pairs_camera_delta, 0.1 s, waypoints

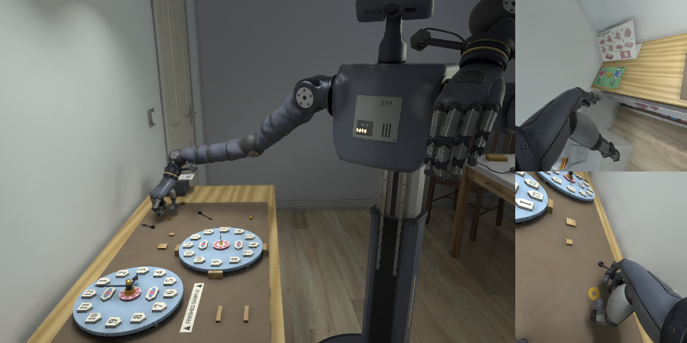R -347 163 1396, 8 96 26, -59 26 -76, 19, tips 16 23 107, 17 71 108, 6 43 74, -10 41 67, -21 39 60. L 277 -18 533, 2 95 30, 66 -24 71, 96, tips 15 12 123, 21 -106 124, 4 -106 125, -12 -107 122, -28 -104 102. Base. Camera 607, -2 -95 -30

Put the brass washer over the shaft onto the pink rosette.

R: position x=+2 y=+18 z=+4 rotation rx=-0.1 ry=-1.1 rz=+0.0 grip=-1 thumb thumb_x=+0 thumb_y=+0 thumb_z=+0 index index_x=+0 index_y=+0 index_z=+0 middle middle_x=-1 middle_y=+0 middle_z=+0 ring ring_x=+0 ring_y=+0 ring_z=-1 little little_x=+0 little_y=+0 little_z=-1 | L: position x=+0 y=+0 z=+0 | base forward=+0 left=+0 turn_left=+0.0
